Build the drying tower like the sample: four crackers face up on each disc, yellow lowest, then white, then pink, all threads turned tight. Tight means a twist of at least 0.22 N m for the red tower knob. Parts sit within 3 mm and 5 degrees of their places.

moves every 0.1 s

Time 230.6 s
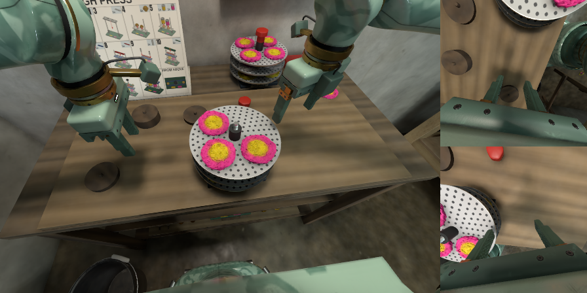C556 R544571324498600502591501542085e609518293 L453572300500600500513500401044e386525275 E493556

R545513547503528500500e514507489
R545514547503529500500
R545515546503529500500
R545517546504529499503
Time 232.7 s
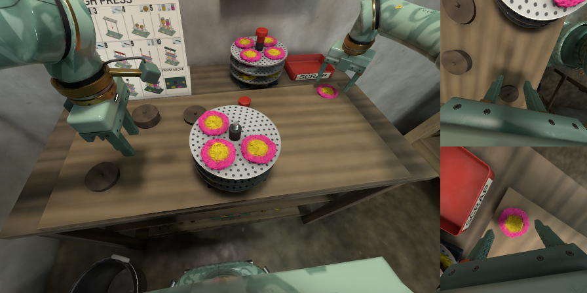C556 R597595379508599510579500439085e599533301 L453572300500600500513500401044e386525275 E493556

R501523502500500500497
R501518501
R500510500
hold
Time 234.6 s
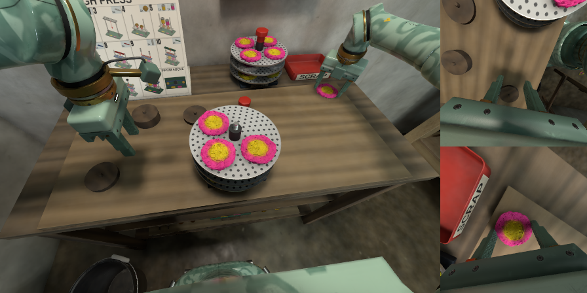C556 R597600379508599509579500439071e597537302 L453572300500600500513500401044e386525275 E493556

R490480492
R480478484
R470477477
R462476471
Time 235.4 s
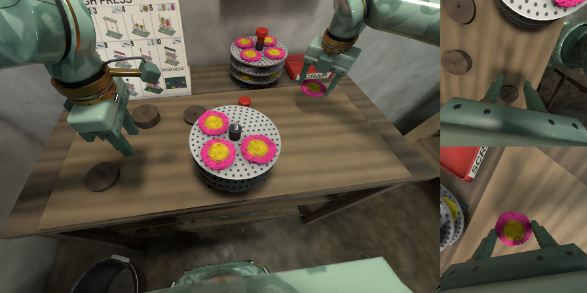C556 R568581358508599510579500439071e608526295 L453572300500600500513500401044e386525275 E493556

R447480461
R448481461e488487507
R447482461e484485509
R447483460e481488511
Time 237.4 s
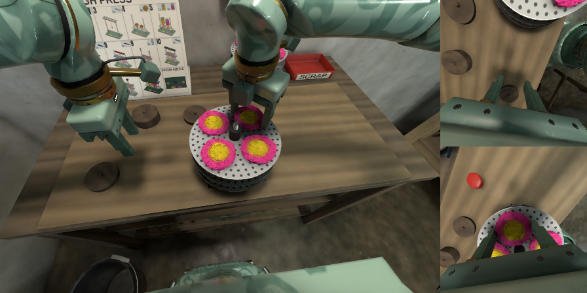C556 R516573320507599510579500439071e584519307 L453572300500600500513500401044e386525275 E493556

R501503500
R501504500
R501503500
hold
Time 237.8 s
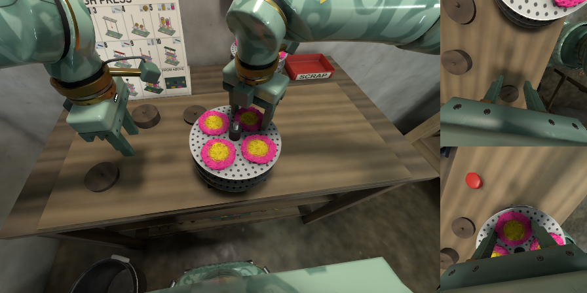C556 R517574321507599510579500439071e584520307 L453572300500600500513500401044e386525275 E493556

R500500500500500500512
hold
R500500499
hold
R500498499
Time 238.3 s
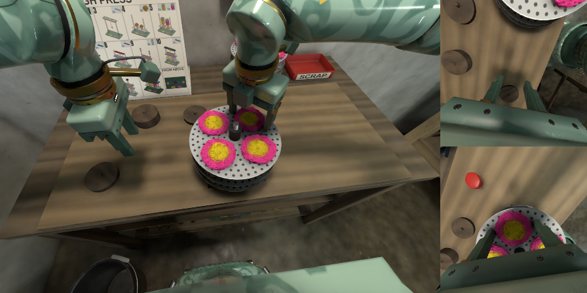C556 R517575320507599510579500439083e584521307 L453572300500600500513500401044e386525275 E493556

R500493499
R500488501500498500500
R500487508500488500500
R501490516500477500500
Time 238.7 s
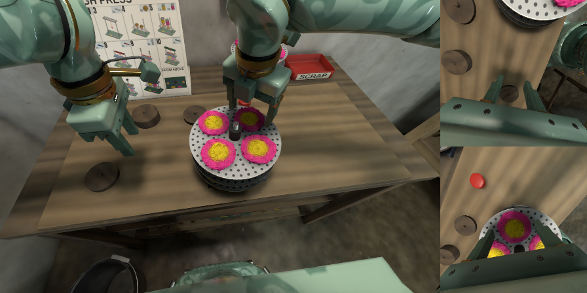C556 R517571322506599510583500445083e585518307 L453572300500600500513500401044e386525275 E493556

R502494524499465500500
R502497530498457501500
R501501534497450501500
R502506536497447500497
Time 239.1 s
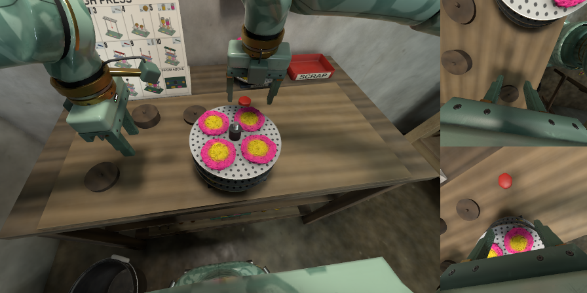C556 R517570334500600509600500500083e585516306 L453572300500600500513500401044e386525275 E493556

R502511536497445500500
R503514535497445499497
R503518531498446498500
R502521528499446498497
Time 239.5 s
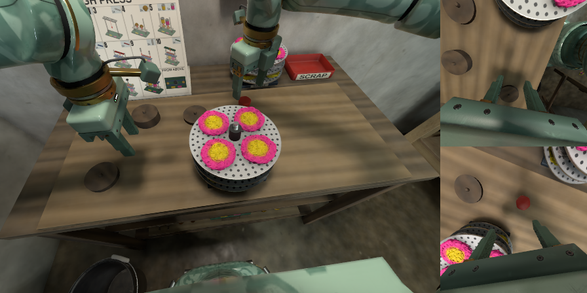C556 R518576348498600503570500571077e580517308 L453572300500600500513500401044e386525275 E493556

R502523524499448498500
R502523520499451498497
R502520516500458499500
R501515512500467499497
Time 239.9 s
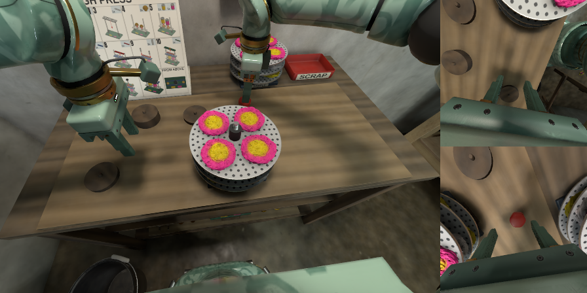C556 R519585357499600500509500600071e573521310 L453572300500600500513500401044e386525275 E493556

R501508506501481500500
R500502502501493500497
hold
R500499499500500500497
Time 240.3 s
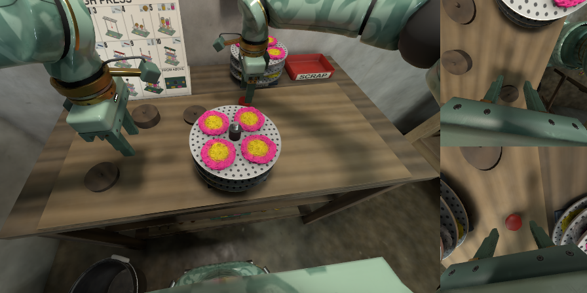C556 R520587359500600500492500600065e572522310 L453572300500600500513500401044e386525275 E493556

hold
hold
hold
hold
R500510499500500500491
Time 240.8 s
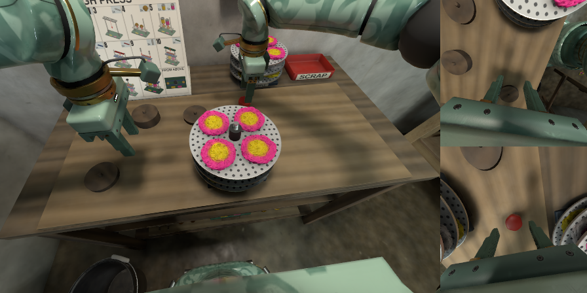C556 R520587359500600500492500600054e572522310 L453572300500600500513500401044e386525275 E493556

R500520499500500500489
R501523500
R500519500
R500511499
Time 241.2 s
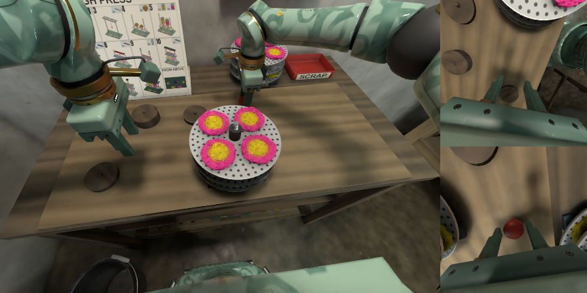C556 R520596359500600500492500600051e572527311 L453572300500600500513500401044e386525275 E493556

hold
hold
hold
R500499500500500500460
R500499500500500500460
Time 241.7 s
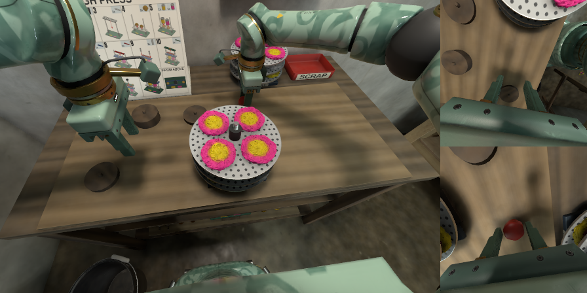C556 R520597359500600500492500600040e572527311 L453572300500600500513500401044e386525275 E493556

R500499499500500500460
R500500499500500500490
R500500499500500500490
R500500500500500500490
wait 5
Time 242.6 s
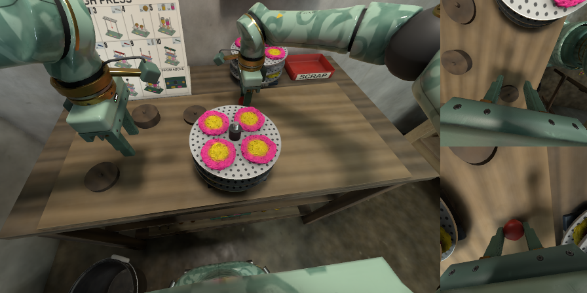C556 R520597359500600500492500600039e572527311 L453572300500600500513500401044e386525275 E493556

R500493499
R500485498500499500500
R498475493500490500500
R496468487500479500500
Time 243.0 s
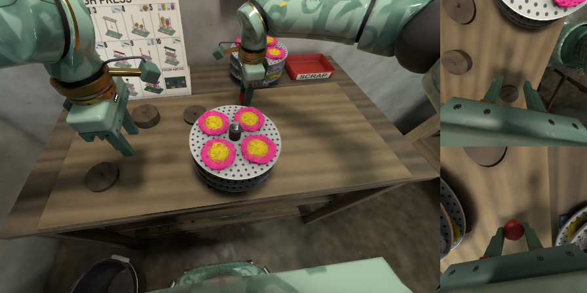C556 R519591358500600500487500599039e573524311 L453572300500600500513500401044e386525275 E493556

R493462479500468500500
R491460473500461500500
R490459467500454500500
R490458463500450500500
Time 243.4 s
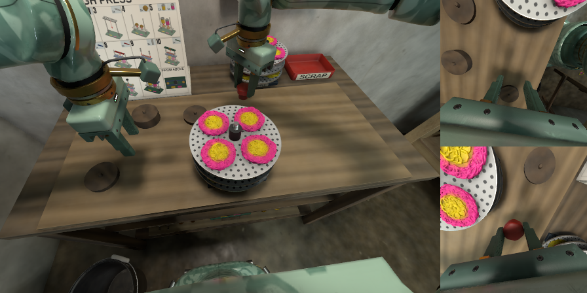C556 R515573346500600501430499571039e576513308 L453572300500600500513500401044e386525275 E493556

R489461458499447500500
R489466455499447500500
R490471452499446499500
R491476452499448499500
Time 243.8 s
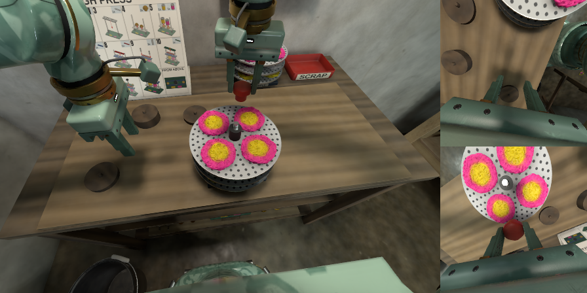C556 R511561330500600501401500512039e579502303 L453572300500600500513500401044e386525275 E493556

R491482453499452500500
R492488457499456500500
R494493464499464500500
R495498471499472500500
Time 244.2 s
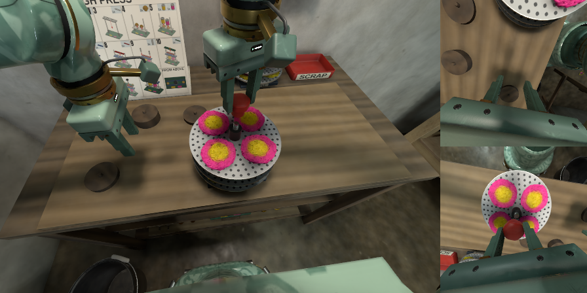C556 R508555311500600501415500447039e579497301 L453572300500600500513500401044e386525275 E493556

R497503483499484500500
R499506494
R500505499
hold
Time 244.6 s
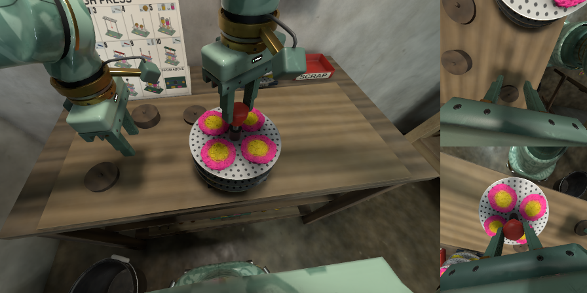C556 R507557308500600500420500439039e579498301 L453572300500600500513500401044e386525275 E493556

hold
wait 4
R500500500
R500502500
R500504500
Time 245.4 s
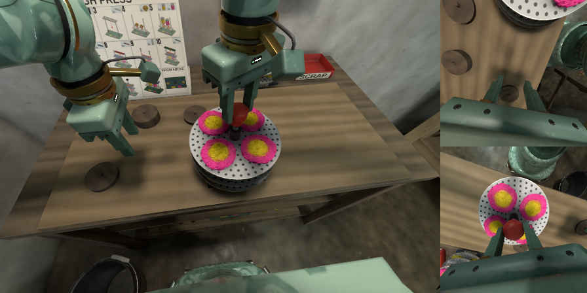C556 R507558308500600500420500440039e579498301 L453572300500600500513500401044e386525275 E493556

R500504500
R500504500
R501504499
R500505499
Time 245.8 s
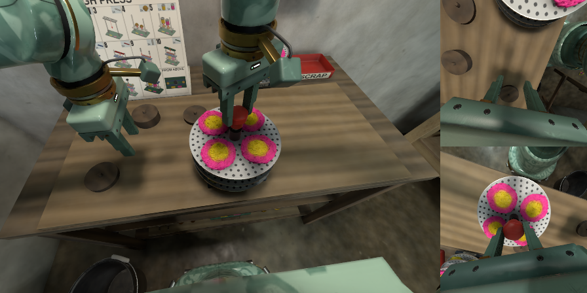C556 R507560308500600500420500440039e579499302 L453572300500600500513500401044e386525275 E493556

R500504500
R500503500
R500499499
R500499500
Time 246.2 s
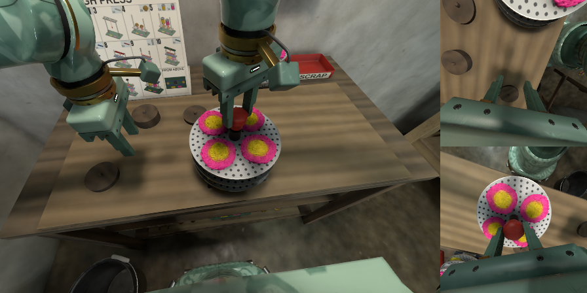C556 R507561308500600500420500440039e579499302 L453572300500600500513500401044e386525275 E493556

hold
hold
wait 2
R500499500501525500500
R500499500501549500500
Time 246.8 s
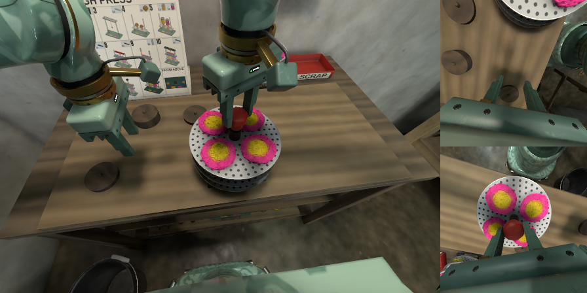C556 R507561308500600500413500450039e579500302 L453572300500600500513500401044e386525275 E493556

R500499500501561500500
R500499500501562500500
R500499500501562500500
R500499500500562500500
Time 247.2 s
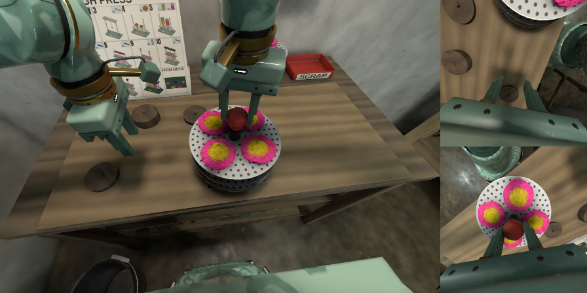C556 R507561308500600500406500535039e579501303 L453572300500600500513500401044e386525275 E493556

R500499500500563500500
R500499500501563499500
R500499500500562499500
R500499500500561500500
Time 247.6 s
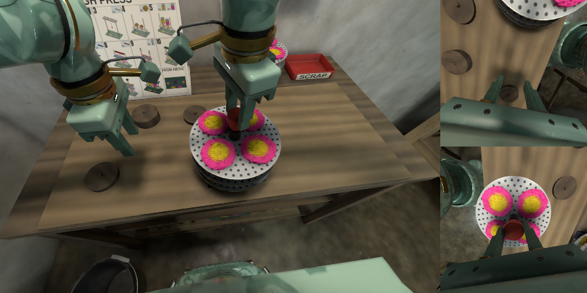C556 R507561308500600500469500595039e579503304 L453572300500600500513500401044e386525275 E493556

R500499500500562500500
R500499500500563500500
R500499500500562500500
R500499500500563499500
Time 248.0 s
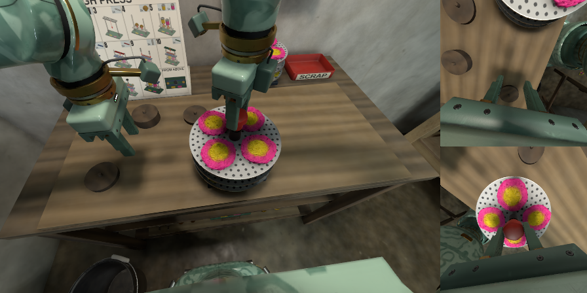C556 R507561308500600500555500584039e580506305 L453572300500600500513500401044e386525275 E493556

R500499500500562499500
R500499500501562500500
R500499500501562500500
R500499500500562499500
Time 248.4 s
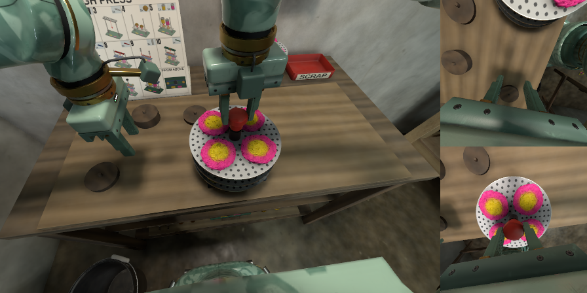C556 R507561308500600500600500509039e580509306 L453572300500600500513500401044e386525275 E493556

R500499500500562499500
R500499500500562499500
R500499500500562499500
R500499500500561499500
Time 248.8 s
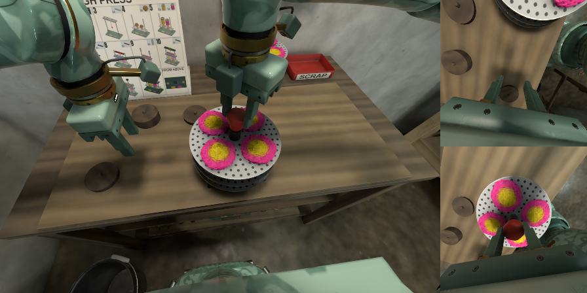C556 R507561308499600500570501428039e580513307 L453572300500600500513500401044e386525275 E493556

R500499500500557499500
R500499500500551499500
R500499500500542499500
R500499500500533500511
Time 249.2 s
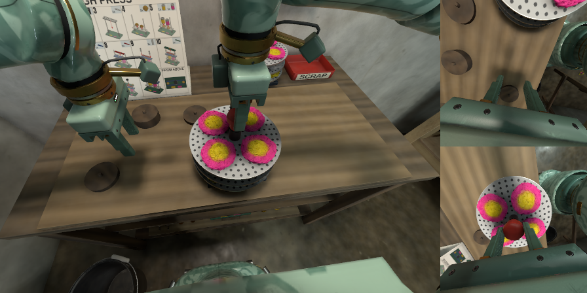C556 R507561308500600500504500400039e579516308 L453572300500600500513500401044e386525275 E493556

R500499500500519500500
hold
hold
R500500499500496500500
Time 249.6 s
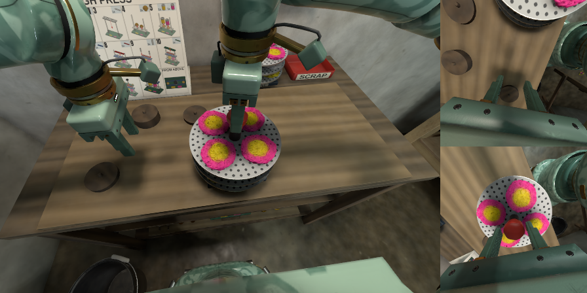C556 R507561309500600500487500401050e579517308 L453572300500600500513500401044e386525275 E493556

R500500499500476500500
R500500499500454500500
R500499499500442500500
R500499499500440500500
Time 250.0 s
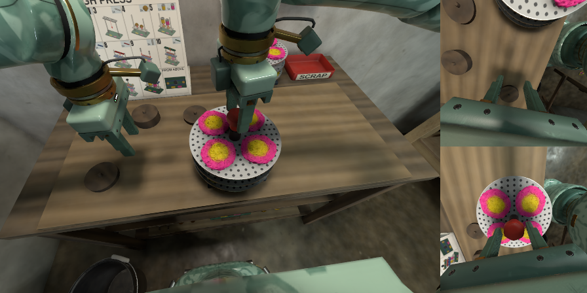C556 R507561308500600500541500409050e579514307 L453572300500600500513500401044e386525275 E493556

R500499500500440500500
R500500500500440500500
R500499499500440500500
R501499499500439500500
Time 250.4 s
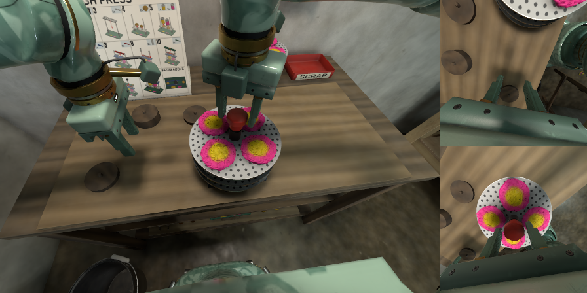C556 R507561309500600500596500472050e579510306 L453572300500600500513500401044e386525275 E493556

R500499499500439500500
R500500500500440500500
R500499500500440500500
R500499500500440500500
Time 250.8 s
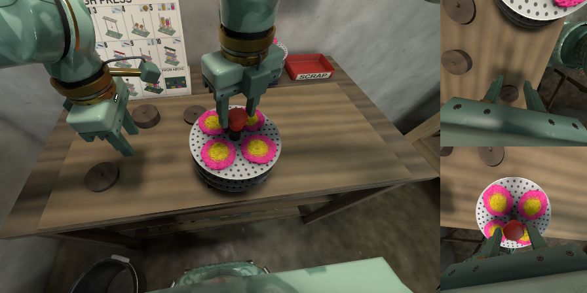C556 R507561309500600500583500556050e579507305 L453572300500600500513500401044e386525275 E493556

R500499499500440500500
R500500499500440500500
R500500499499440500500
R500499499499439500500
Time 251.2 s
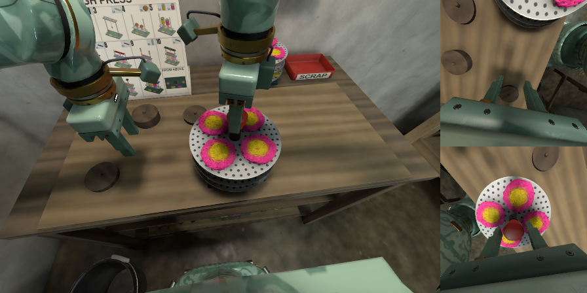C556 R507561308500600500510500599050e579504304 L453572300500600500513500401044e386525275 E493556

R501499500500440501500
R501499499500440501500
R500499500500440500500
R500500499500440500500
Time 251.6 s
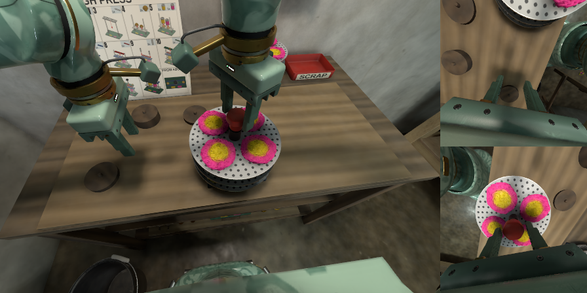C556 R507561309500600500431500572050e579502303 L453572300500600500513500401044e386525275 E493556

R500500499500440500500
R500499499500440500500
R500499500500444500500
R500500500500451500500
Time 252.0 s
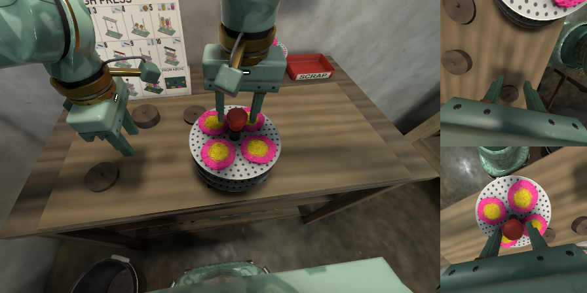C556 R507561309500600500400500496050e579501303 L453572300500600500513500401044e386525275 E493556

R500500500500459500500
R500499499500468500485
R500499499500482500500
hold
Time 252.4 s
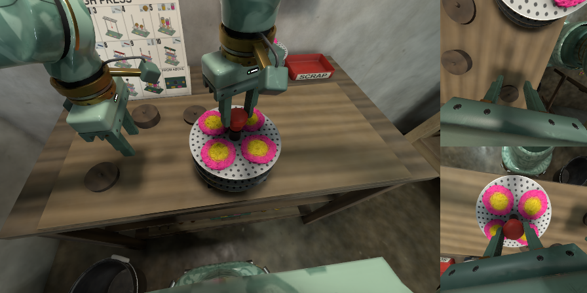C556 R507561309500600500412500452040e579500302 L453572300500600500513500401044e386525275 E493556

hold
hold
R500500499500500500493
hold
R500500499500500500504
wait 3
R500500499500525499500
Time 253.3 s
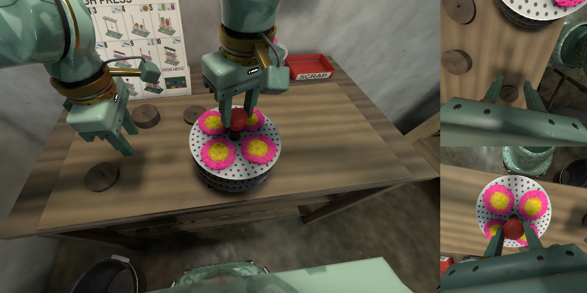C556 R507561309500600500411500453040e579500302 L453572300500600500513500401044e386525275 E493556

R500500499500550499500
R500500499500562500500
R500500499500562500500
R500500499500562500500
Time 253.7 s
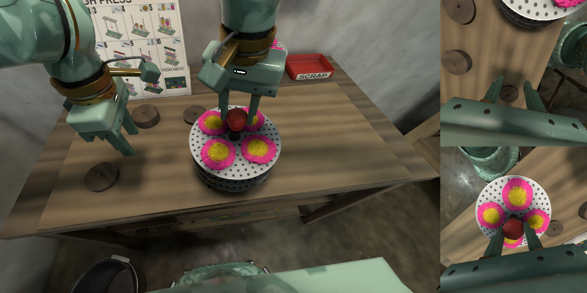C556 R507561309500600500407500538040e579502303 L453572300500600500513500401044e386525275 E493556

R500500499500562500500
R499500499500562499500
R499500499500562499500
R499500500500563500500
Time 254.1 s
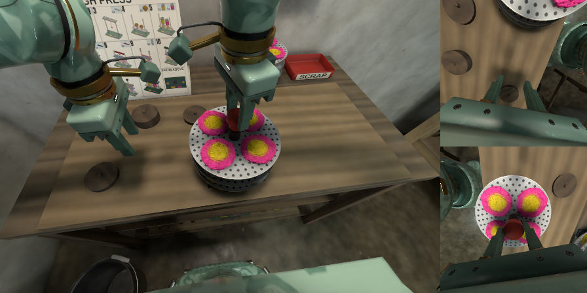C556 R507561308500600500472500596040e579503304 L453572300500600500513500401044e386525275 E493556

R499500500500562500500
R499500500500561500500e500503501
R499500500500562500500
R499500500501562500500
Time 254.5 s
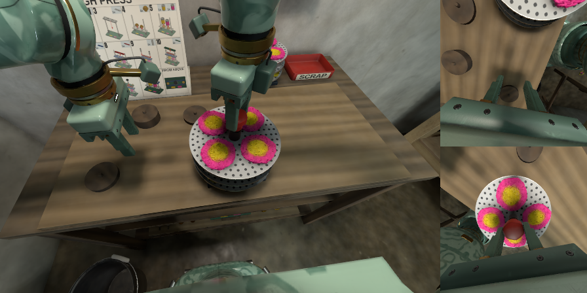C556 R507562308500600500557500582040e579505305 L453572300500600500513500401044e386525275 E493556

R499500501501562500500
R499500501501563500500
R499500501501563500500
R499500501501562500500
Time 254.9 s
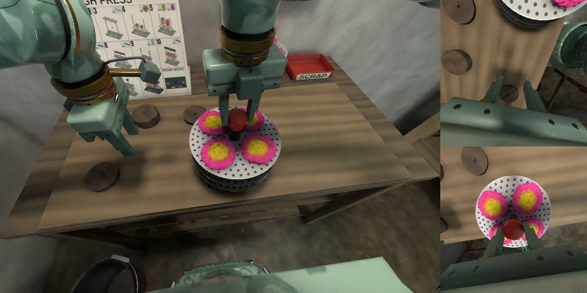C556 R507562308500600500600500507040e580509306 L453572300500600500513500401044e386525275 E493556

R500500501501562499500
R500500501501563499500
R500499501501562499500
R500500501500562499500
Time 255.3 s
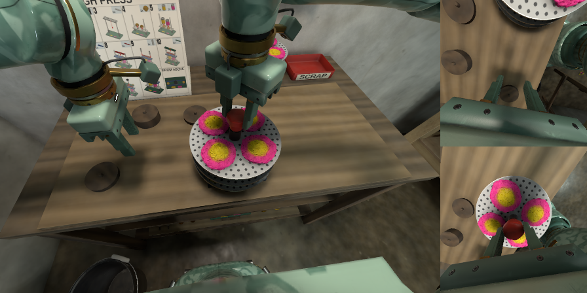C556 R507562308500600500568500426040e579512307 L453572300500600500513500401044e386525275 E493556

R500500501500561499500
R500499501500557500500
R500499501500552500500
R501499500500543500500
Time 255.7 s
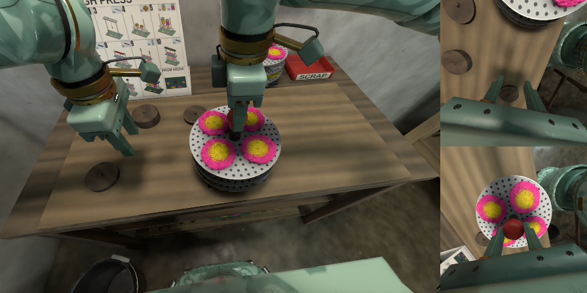C556 R507562308500600500496500400040e579516308 L453572300500600500513500401044e386525275 E493556

R501499500500532500511
R501499500500519500500
hold
hold
